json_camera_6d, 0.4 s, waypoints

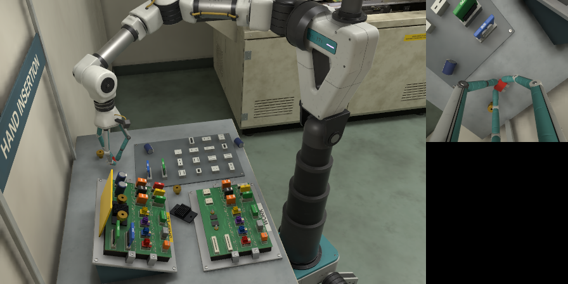R -327 55 1317, 0 80 61, -89 28 -37, 19, tips 0 -4 199, 16 10 200, -22 9 201. Base. Camera 892, -1 -79 -61
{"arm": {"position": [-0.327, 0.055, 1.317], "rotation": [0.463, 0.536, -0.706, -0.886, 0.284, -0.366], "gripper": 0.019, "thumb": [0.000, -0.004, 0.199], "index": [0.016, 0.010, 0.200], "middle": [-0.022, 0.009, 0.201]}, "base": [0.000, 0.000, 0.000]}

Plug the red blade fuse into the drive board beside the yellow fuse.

{"arm": {"position": [-0.289, 0.042, 1.320], "rotation": [-0.001, 0.610, -0.793, -1.000, 0.002, 0.003], "gripper": 0.004, "thumb": [0.000, -0.004, 0.199], "index": [0.009, 0.009, 0.198], "middle": [-0.016, 0.008, 0.200]}, "base": [0.000, 0.000, 0.000]}
